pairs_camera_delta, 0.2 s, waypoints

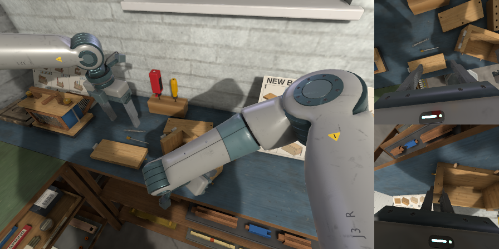R 79 158 643, 55 15 82, -68 -50 54, 19. L -221 -17 656, 10 63 77, 92 23 -31, 91. Base. Camera 636, -4 -71 -70

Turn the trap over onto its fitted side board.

R: position x=+0 y=+0 z=+0 rotation rx=+0.1 ry=-0.2 rz=+0.0 grip=-19 | L: position x=+40 y=-17 z=+15 rotation rx=-2.7 ry=-12.0 rz=-13.3 grip=+18 | base forward=+0 left=+0 turn_left=+0.0
